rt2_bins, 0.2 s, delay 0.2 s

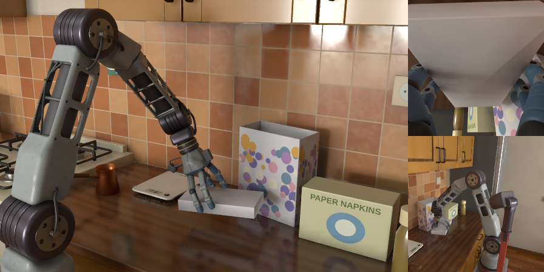R 794 -136 84, 12 -44 -89, 97 26 0, 115, tips 18 -66 147, 18 65 147, -18 65 147, -18 -65 147. Base. Camera -220 -790 599, 80 54 -27, 56 -83 0

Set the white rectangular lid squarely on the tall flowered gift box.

0 130 138 161 108 125 111 52 128 128 128 128 128 128 128 128 128 128 128 128 128 128 128
